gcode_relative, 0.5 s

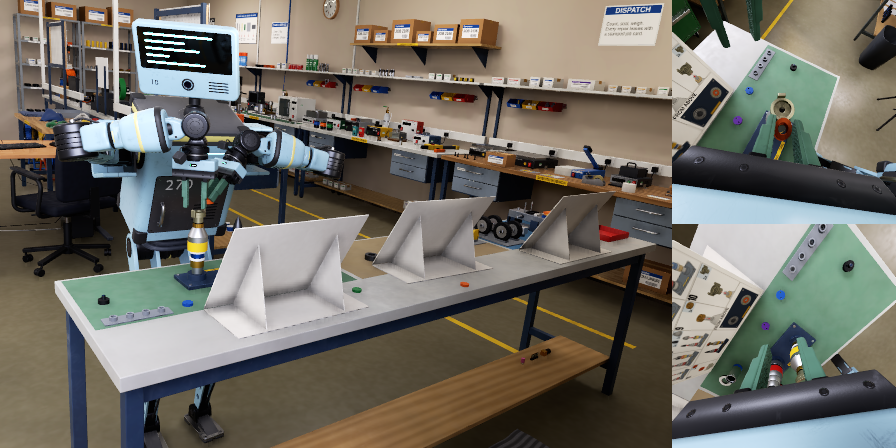R 502 -157 1090, 1 0 -100, -59 -80 -1, 36. L 382 -64 1079, 19 -65 -74, -96 -28 0, 23. Base. Camera 1871 -722 1438, -77 59 -25, 59 81 9

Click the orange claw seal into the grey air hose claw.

T1 G91 G1 X0.0 Y0.0 Z0.0 A0.0 B0.0 C0.0 S36.1
T2 G91 G1 X8.2 Y-25.6 Z-8.3 A0.0 B0.0 C0.0 S0.0
